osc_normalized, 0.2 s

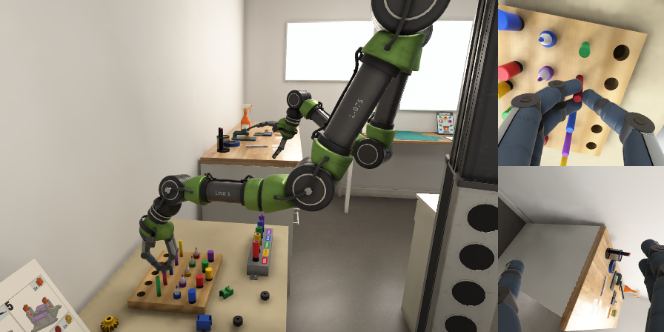R 569 -374 320, 80 -25 -54, 52 -16 84, 126, tips 0 -75 146, 12 74 147, -12 74 147. L 615 287 83, -5 -3 -100, 91 40 -6, 0, tips 0 9 145, 12 -8 147, -12 -5 146. Base. Camera 73 889 594, 40 -87 -28, -91 -42 0

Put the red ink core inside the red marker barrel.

[0.000, 0.000, 0.000, 0.000, 0.000, 0.000, -1.00, 0.000, 0.000, 0.000, 0.000, 0.000, 0.000, 0.000, 0.000, 0.000, -0.001, 0.000, 0.187, 0.000, 0.000, 0.000, 1.00, 0.000, -0.016, -0.001, 0.000, 0.010, -0.001, 0.000, 0.011, -0.003, 0.000, 0.000, 0.000]
